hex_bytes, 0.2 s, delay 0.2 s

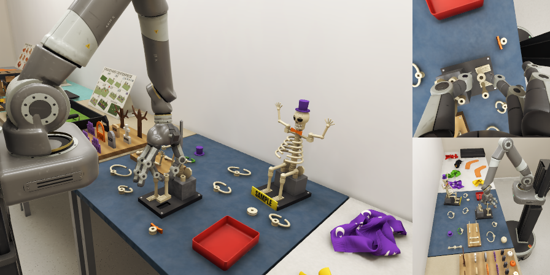R -111 502 916, 8 96 -25, -89 -4 -46, 12, tips 0 -19 175, 30 96 176, 0 16 177, -30 94 176. Base. Camera 636, 2 37 93, 100 -5 0

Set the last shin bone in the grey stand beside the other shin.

7F980180F800800800FFF800800800800800800800800800800800800800800800
